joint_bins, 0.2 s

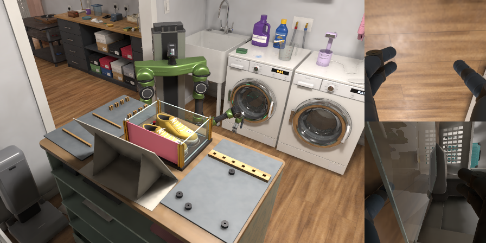R joints 83 6 54 41 -41 -75, 288 -683 67, 79 -56 -24, 20 -14 97, 90, tips 0 -54 145, 12 53 147, -12 53 146. L joints 77 -7 127 -29 -90 -140, 111 576 301, 0 0 -100, -57 82 0, 81, tips 0 50 146, 12 -48 147, -12 -49 147. Torso joints 22. Base. Camera 2020 -343 1748, -82 17 -55, 21 98 0

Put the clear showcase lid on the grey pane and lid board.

126 131 124 128 130 129 162 128 132 128 128 125 128 128 123 128 128 128 128 128 128 128 166 128 128 128 128 128 128 128 128 128 128 128 128 128
